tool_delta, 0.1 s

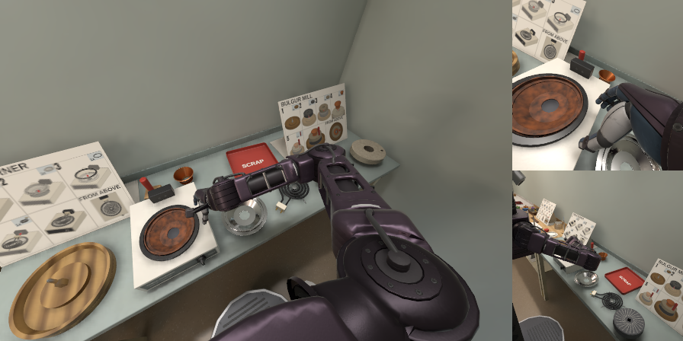R -178 497 261, -29 94 -20, -49 3 87, 64, tips 12 1 104, 18 78 105, 3 78 105, -11 79 102, -23 79 90. Base. Head -29 49. Camera 639, 0 75 66, 100 0 0

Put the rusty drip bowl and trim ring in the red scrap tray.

R556513520494495510501t500500500i500501500m500500500l500500500 B500500500 E500500
